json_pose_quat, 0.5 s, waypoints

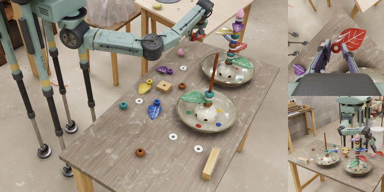R 580 542 131, -29 31 -91, 72 69 0, 31. Base. Camera 1155 -851 998, -40 63 -67, 84 55 0
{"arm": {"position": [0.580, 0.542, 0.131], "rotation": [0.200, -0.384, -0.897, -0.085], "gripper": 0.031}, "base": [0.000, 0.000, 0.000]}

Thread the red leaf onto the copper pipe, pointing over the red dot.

{"arm": {"position": [0.611, 0.484, 0.236], "rotation": [0.211, -0.504, -0.827, -0.130], "gripper": 0.022}}
